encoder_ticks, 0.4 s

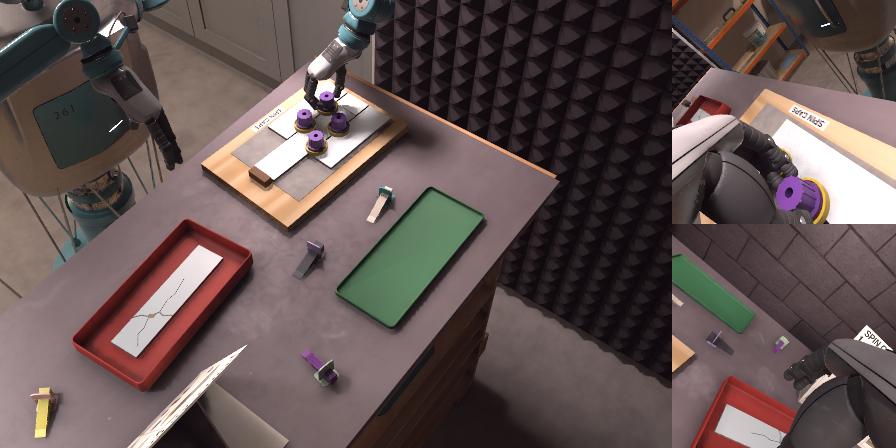R joints 129 18 -80 96 -99 98 -103, 509 -27 249, 0 0 -100, 100 0 0, 96, tips 15 -12 123, 21 106 124, 4 106 125. L joints 124 64 -117 77 137 -87 -92, 484 382 63, -1 1 -100, 17 99 1, 30, tips 15 -24 124, 24 -70 125, 5 -70 125. Torso joints 227. Base. Camera 1367 -391 1130, -46 41 -79, 69 72 -3
3513,2250,1136,3141,927,3159,875,96,15,-12,123,21,106,124,4,106,125,3461,2777,719,2920,3612,1054,1003,30,15,-24,124,24,-70,125,5,-70,125,227,0,0,2048

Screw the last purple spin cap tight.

3513,2249,1136,3140,927,3159,875,96,15,-12,123,21,106,124,4,106,125,3544,2979,721,3207,3358,1349,1636,31,15,-24,124,24,-71,125,6,-70,125,227,0,0,2048
